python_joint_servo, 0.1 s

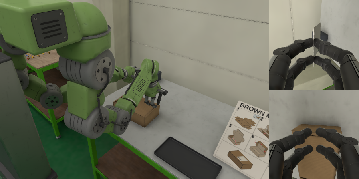R joints -7 -11 50 76 41 -124 -130, 537 -148 956, 26 0 -97, -97 0 -26, 6, tips 18 -11 146, 18 11 146, -18 11 146, -18 -11 147. L joints -26 -18 47 77 -17 -54 47, 638 34 1031, 91 -3 -41, -41 1 -91, 0, tips 18 4 147, 18 -7 147, -18 -6 146, -18 6 146. Torso joints 791. Base. Camera -230 -596 1614, 67 51 -54, 61 -79 0
right.servo_j([-0.129, -0.197, 0.874, 1.327, 0.718, -2.162, -2.270])
right.gripper.move(0.006)
right.move_thumb(0.018, -0.011, 0.146)
right.move_index(0.018, 0.011, 0.146)
right.move_middle(-0.018, 0.011, 0.146)
right.move_ring(-0.018, -0.011, 0.147)
left.servo_j([-0.448, -0.318, 0.815, 1.344, -0.300, -0.934, 0.829])
left.gripper.move(0.000)
left.move_thumb(0.018, 0.004, 0.147)
left.move_index(0.018, -0.007, 0.147)
left.move_middle(-0.018, -0.006, 0.146)
left.move_ring(-0.018, 0.006, 0.146)
torso.move(0.791)
base.move(0.000, 0.000, 0.000)

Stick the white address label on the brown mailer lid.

right.move_thumb(0.018, -0.012, 0.146)
right.move_index(0.018, 0.011, 0.147)
right.move_middle(-0.018, 0.011, 0.147)
right.move_ring(-0.018, -0.012, 0.147)
left.servo_j([-0.559, -0.380, 0.775, 1.393, -0.438, -0.963, 1.009])
left.move_thumb(0.018, -0.007, 0.141)
left.move_index(0.018, 0.012, 0.137)
left.move_middle(-0.018, 0.010, 0.138)
left.move_ring(-0.018, -0.007, 0.139)
